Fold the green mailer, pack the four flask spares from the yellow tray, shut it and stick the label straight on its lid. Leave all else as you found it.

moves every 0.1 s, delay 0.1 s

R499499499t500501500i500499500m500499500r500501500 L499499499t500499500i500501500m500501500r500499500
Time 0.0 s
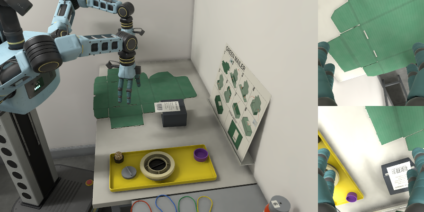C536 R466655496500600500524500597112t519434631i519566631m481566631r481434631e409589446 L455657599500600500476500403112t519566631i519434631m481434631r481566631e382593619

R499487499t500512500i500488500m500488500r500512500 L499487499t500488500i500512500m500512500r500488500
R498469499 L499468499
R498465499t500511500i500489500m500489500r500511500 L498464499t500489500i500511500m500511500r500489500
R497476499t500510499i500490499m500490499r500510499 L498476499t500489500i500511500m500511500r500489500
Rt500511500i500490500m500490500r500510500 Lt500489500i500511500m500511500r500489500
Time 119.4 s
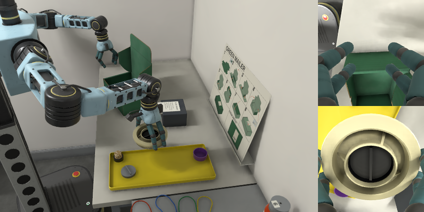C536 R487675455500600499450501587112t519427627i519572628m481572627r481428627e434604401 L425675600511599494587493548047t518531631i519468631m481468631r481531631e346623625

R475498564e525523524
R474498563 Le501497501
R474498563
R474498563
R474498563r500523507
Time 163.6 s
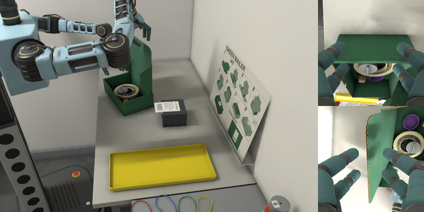C536 R477623555528593524419537454033t518475631i519524631m481525631r481475631e461597469 L433682591517594471587500550070t518543631i519457631m481457631r481543631e349628622

R506529502t500506500i500495500m500495500r500505500
R500522499
Rt500506500i500495500m500495500
R498503499500500500500t500506500i500495500m500495500r500505500
Rt500506500i500495500m500495500r500505500
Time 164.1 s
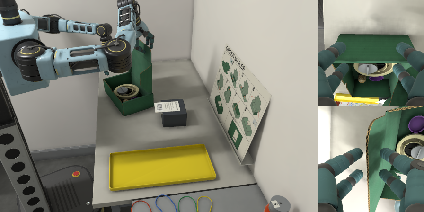C536 R480632557529592525420537454022t518482631i519520631m481520631r481480631e461601469 L433682591517594471587500550070t518543631i519457631m481457631r481543631e348628622

Rt500506500i500495500m500495500r500505500
Rt500506500i500495500m500495500r500505500
Rt500506500i500495500m500495500r500505500
Rt500506500i500495500m500495500r500505500
Rt500506500i500495500m500495500r500505500
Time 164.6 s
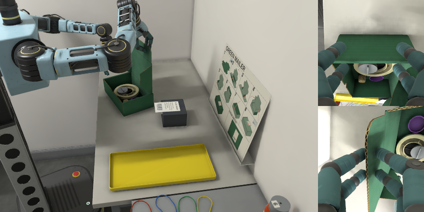C536 R480632557529593525420537454006t518491631i519513631m481513631r481487631e461601469 L433682591517594471587500550070t518543631i519457631m481457631r481543631e348628622

Ri500495500m500495500r500505500
Rt500501500i500500499m500495500r500505500
Ri500500499m500500499r500505500
R500500499t500507497i500492497m500494497r500505498
Rt500515493i500480491m500482491r500516491
Rt500520488i500470483m500471483r500526483
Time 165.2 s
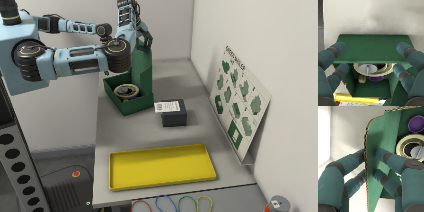C536 R480632557529593525420537454000t518495632i519511631m481510631r481493631e461601469 L433682591517594471587500550070t518543631i519457631m481457631r481543631e349628622

Rt500521487i500468481m500469481r500528481
Ri500470481m500471481r500527482
hold
Rm500472482 L501502496
Ri500471482 L503504493
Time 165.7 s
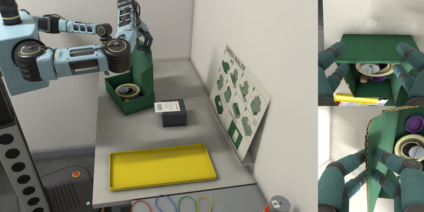C536 R480632557528593524420537453000t518496631i519509630m481507630r481494630e461601469 L433682591517594471587500550070t518543631i519457631m481457631r481543631e348628622

L503508493
R498499498501500498500e500496499 L501509496
R492500495504500493500 L500507498e502502499
R485501491508500486500
R483503490511500482500 L499504499m500500501
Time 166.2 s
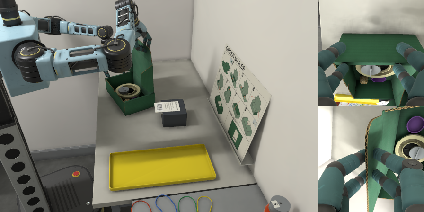C536 R479632556533591527422542455000t518496631i519509631m481507630r481494630e461600468 L434684589517594470587500550070t518543631i519457631m481457630r481543631e350630622

R485506490512500480500
R490509493511500480500 Lr500500501
R494513496511500480500 Lr500500501
R499518498511500481500
R503523501511500481500i500472483m500474483r500529480 Lm500499501
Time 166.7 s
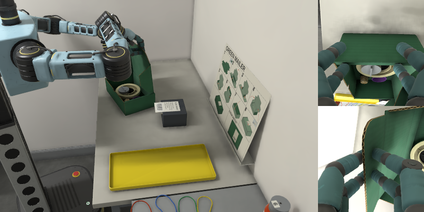C536 R473634553559570541439571465000t518495631i519508630m481506630r481493631e462603458 L434684589517594470587500550070t518543631i519457631m481458631r481544631e350629622

R507528503511500481500
R509531504511500481500i500472483m500473483r500528481 Lm500497501
R509529504511500481500i500471482m500472482r500526483
R508527504511500481500i500471481m500470480r500525484 Lm500498501
R509525504511500480500i500470480r500524485 L499504499501500500500
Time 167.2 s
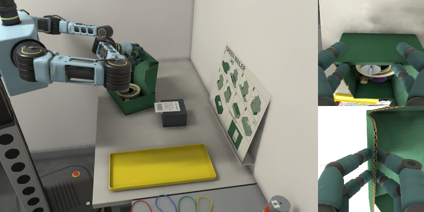C536 R476643555576541551465591479000t518495630i519508631m481508631r481495629e462612456 L434684589517594470587500550070t518543631i519457631m481457631r481542631e350629622

R510526504511500480500
R511526505512500481500 Lm500498501
R512526506512500481500t500520489r500523487
R512526506511499481500
R513526506511499481500 Lm500497501
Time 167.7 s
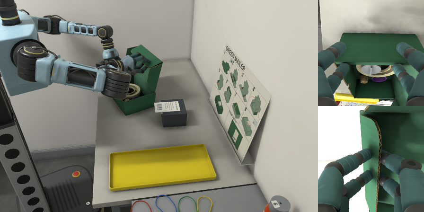C536 R481652557583506555495600497000t518495630i519508631m481509631r481496629e460623458 L434684589517594470587500550070t518543631i519457631m481457631r481543631e350629622

R513525507511499482500 Lr500501499
R513524507510500483500i500469478m500468478r500521487
R508519505507500489500 Lr500501500
hold
Rt500521488i500470480m500469479r500524483
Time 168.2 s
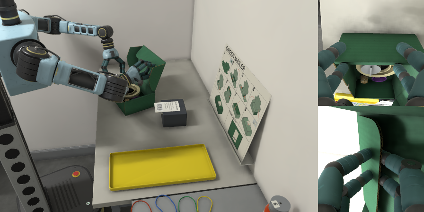C536 R486658561580475554522597512000t518495630i519508631m481509632r481496629e455632466 L434684589517594469587501550070t518543631i519457631m481456632r481544631e350629621

R499507498499499502500
hold
Lm500499500r500499500
R498505498498500504500
R492496494494500512500
